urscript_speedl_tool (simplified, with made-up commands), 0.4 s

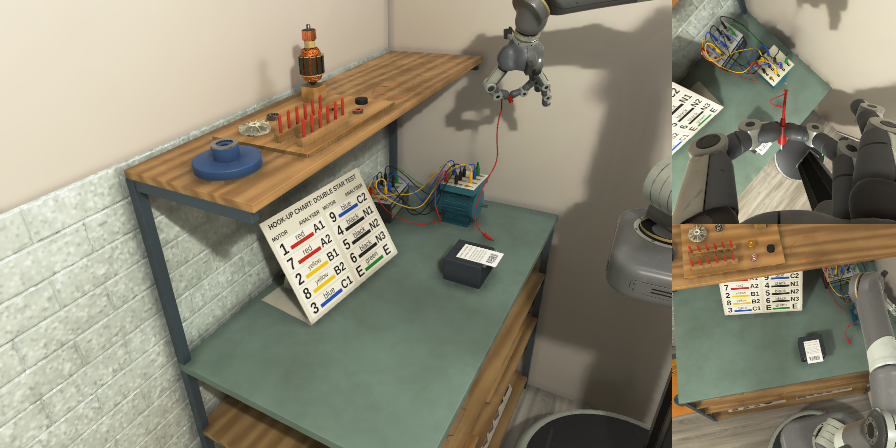R 447 423 1396, -1 91 41, 99 -3 10, 3, tips 0 -15 157, 30 95 176, 0 11 159, -30 95 176. Base. Camera 910, -3 49 87, 100 6 0

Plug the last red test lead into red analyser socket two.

speedl(in_tool([-0.029, 0.031, 0.123, 0.00, 0.23, 0.00]), a=5)
rq_move(255)
set_thumb([0.000, 0.000, 0.000])
set_index([0.000, 0.000, 0.000])
set_middle([0.000, 0.000, 0.000])
set_ring([0.000, 0.000, 0.000])
set_base([0.000, 0.000, 0.000])
